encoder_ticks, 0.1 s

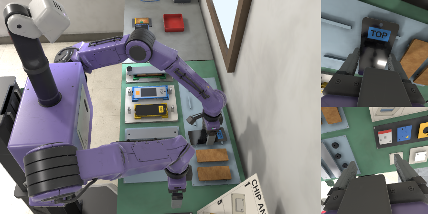R joints 167 23 15 125 -16 -61 50, 404 -215 1002, 0 1 -100, -2 -100 -1, 94. L joints 119 -12 12 70 9 -57 39, 585 90 845, 0 0 -100, 6 -100 0, 71. Torso joints 724. Base. Camera 325 -635 1879, 6 65 -76, 100 -9 0
3949,2308,2219,3472,1870,1357,2611,94,3406,1914,2186,2848,2145,1399,2491,71,724,0,0,2048

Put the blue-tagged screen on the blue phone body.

3951,2308,2219,3473,1869,1357,2612,94,3454,1924,2196,2877,2154,1378,2495,66,724,0,0,2048
